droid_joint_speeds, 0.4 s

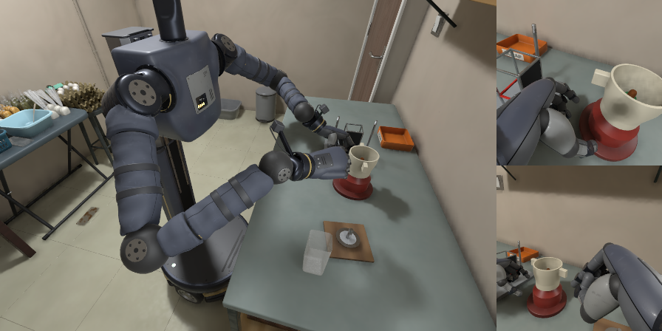R joints 36 44 -39 117 50 -38 43, 548 -61 1022, 20 68 -70, 86 22 46, 0, tips 21 44 80, 18 48 125, 6 44 75, -10 40 66, -22 39 60. L joints 44 49 -66 114 9 -62 127, 585 157 896, 45 -55 -71, -78 -63 0, 47, tips 15 -5 124, 15 -89 125, 6 -44 74, -10 -40 66, -22 -39 60. Torso joints 694. Base. Camera 518 -604 1428, -29 71 -64, 93 37 -2

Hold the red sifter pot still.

[0.59, -0.29, -0.42, -0.40, 0.22, -0.28, -0.65, 1.00, 0.000, 0.000, 0.000, 0.000, 0.000, 0.000, 0.000, 0.000, 0.000, 0.000, 0.000, 0.000, 0.000, 0.000, 0.000, 0.00, 0.00, 0.00, 0.00, 0.00, 0.00, 0.00, 0.51, 0.000, 0.000, 0.000, 0.000, 0.000, 0.000, 0.000, 0.000, 0.000, 0.000, 0.000, 0.000, 0.000, 0.000, 0.000, 0.000, 0.000, 0.000, 0.000]
